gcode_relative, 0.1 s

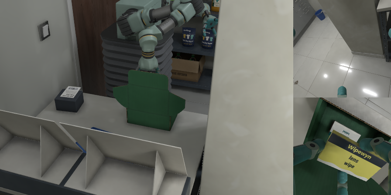R 232 -403 210, -3 9 -100, 100 1 -3, 60, tips 0 -37 146, 33 19 146, -33 20 147. L 434 222 258, 58 -73 -35, -77 -63 4, 142, tips 0 82 147, 71 -41 147, -71 -41 147. Base. Camera 775 -1771 1051, -32 78 -54, 93 37 -1

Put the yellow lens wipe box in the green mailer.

T1 G91 G1 X2.4 Y-2.6 Z-22.5 A-1.3 B-0.2 C0.6 S44.8
